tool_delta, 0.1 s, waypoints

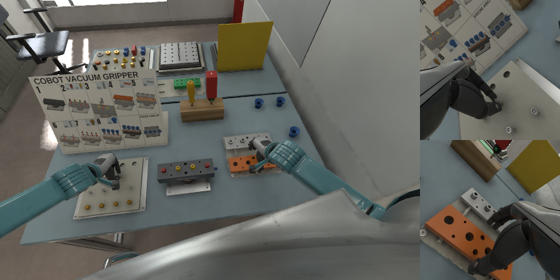R 172 624 339, 0 100 0, -12 0 99, 80, tips 15 -1 125, 24 94 125, 6 94 125. L -333 633 279, 0 100 0, 12 0 -99, 1, tips 15 -35 125, 16 -58 126, 6 -43 74. Base. Head -17 56. Camera 674, 0 83 56, 100 0 0

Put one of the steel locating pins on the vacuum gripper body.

R500500500500500500501t500500500i500500500m500500500 L500500501500500499499t500495500i501505500m500500500 B499500500 E501500
